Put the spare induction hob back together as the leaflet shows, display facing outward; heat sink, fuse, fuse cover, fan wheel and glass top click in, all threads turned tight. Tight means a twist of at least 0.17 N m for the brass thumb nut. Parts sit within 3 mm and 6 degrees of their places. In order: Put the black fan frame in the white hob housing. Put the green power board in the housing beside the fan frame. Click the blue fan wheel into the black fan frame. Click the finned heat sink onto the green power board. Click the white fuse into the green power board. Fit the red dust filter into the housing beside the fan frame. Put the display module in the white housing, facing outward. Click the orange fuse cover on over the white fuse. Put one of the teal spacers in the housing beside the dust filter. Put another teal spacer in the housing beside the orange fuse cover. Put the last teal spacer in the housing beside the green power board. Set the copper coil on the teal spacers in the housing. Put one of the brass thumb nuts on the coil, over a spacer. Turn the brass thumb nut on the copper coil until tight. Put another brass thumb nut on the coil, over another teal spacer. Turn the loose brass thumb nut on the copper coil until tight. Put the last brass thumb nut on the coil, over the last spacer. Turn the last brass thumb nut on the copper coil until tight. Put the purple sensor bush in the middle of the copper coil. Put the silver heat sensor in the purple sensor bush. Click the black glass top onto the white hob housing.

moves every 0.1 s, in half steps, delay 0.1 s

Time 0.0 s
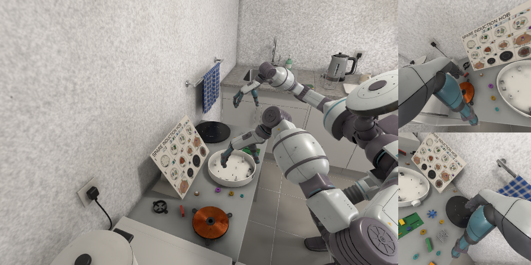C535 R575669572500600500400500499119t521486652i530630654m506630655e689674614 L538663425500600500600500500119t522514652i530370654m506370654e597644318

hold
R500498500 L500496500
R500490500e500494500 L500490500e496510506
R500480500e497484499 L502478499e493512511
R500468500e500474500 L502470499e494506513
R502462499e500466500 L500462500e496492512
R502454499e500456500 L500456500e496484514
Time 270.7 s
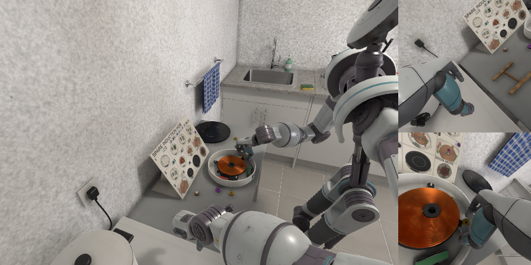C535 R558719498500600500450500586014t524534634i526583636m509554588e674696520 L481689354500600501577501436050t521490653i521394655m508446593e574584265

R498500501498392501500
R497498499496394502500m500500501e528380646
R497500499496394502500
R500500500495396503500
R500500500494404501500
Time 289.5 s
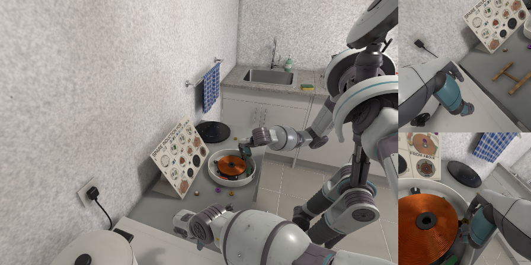C535 R559719498499600499477501597008t524537633i527576636m509555579e668699513 L482689355500600501577501436050t521490653i521394655m508446593e574584265

Rt500499500m500499501
R500502500i500501500
Rt501498500i500502500
R500502500500504500500t500497500i499503500e502506481
R500504500500502500500t500495500i499504500e508510474
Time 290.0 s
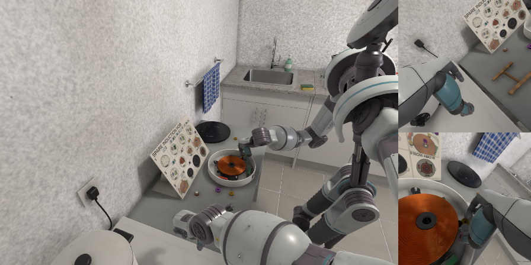C535 R559719498499600499477501597010t524536633i526577636m509555579e668699514 L482689355500600501577500436050t521490653i521394655m508446593e574584265

R500504500500464500500t500497500i500504500m500500502
R499502503503422501500t500499500i500503500m500499507
R498498505501398502500t500502500m500500507
R499500503498394501500m500500508e560408651
R498500501496394502500m500500506
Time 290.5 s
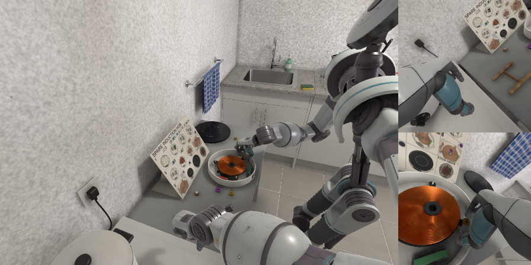C535 R558720498500600501439500579015t524533633i526583636m509554585e677693526 L482689355500600501577501436050t521490653i521394655m508446593e574584265

R497498499496392502500m500500505
R499500498496392502500
R500498500496394502500
R499500498495402503500
R498502501495410503500
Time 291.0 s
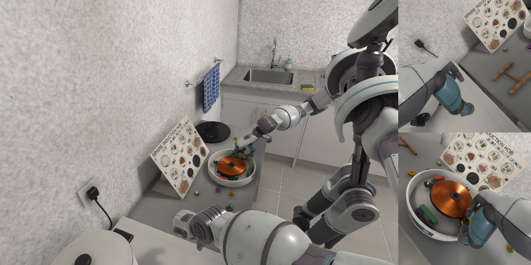C535 R558720498500600502400500506013t525534633i526582635m509554592e681665560 L482689355500600501577501436050t521490653i521394655m508446593e574584265

R499504503496416500500t499499501
R497504504496420500500
R497504504496420500500t499498502
R499504503496420500500
R499506503497420499500t499497502
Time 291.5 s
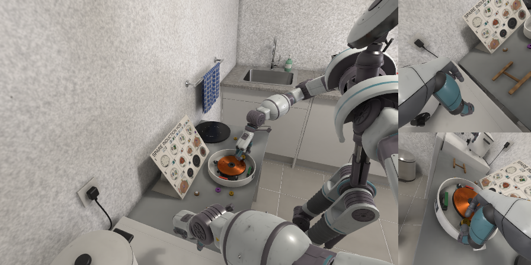C535 R557719497499600501429500429013t525535633i526583636m509554592e670647575 L482689355500600501577500436050t521490653i521394655m508446593e574584265

R498506501497416499500t498497502
R499506498499406498500t498496502
R500506500499396498500
R499504498499392498500
R501502497499392498500
